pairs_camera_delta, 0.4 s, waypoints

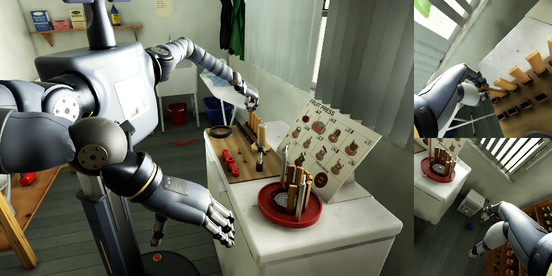R -28 164 426, 4 89 46, 99 -11 12, 96, tips 15 -12 123, 21 106 124, 4 106 125, -13 107 122, -28 104 102. L 252 -165 1448, 2 79 61, -98 13 -14, 5, tips 15 -38 124, 23 -58 125, 6 -57 125, -10 -41 62, -21 -40 56. Base. Camera 667, -5 -89 -46

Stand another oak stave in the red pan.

R: position x=-1 y=+0 z=-1 | L: position x=-37 y=-48 z=-60 rotation rx=+0.5 ry=+10.4 rz=+5.5 grip=-5 thumb thumb_x=+1 thumb_y=-15 thumb_z=-5 index index_x=-1 index_y=+7 index_z=-3 middle middle_x=+0 middle_y=+7 middle_z=-3 ring ring_x=+0 ring_y=+0 ring_z=-3 little little_x=+0 little_y=-1 little_z=-2 | base forward=+0 left=+0 turn_left=+0.0
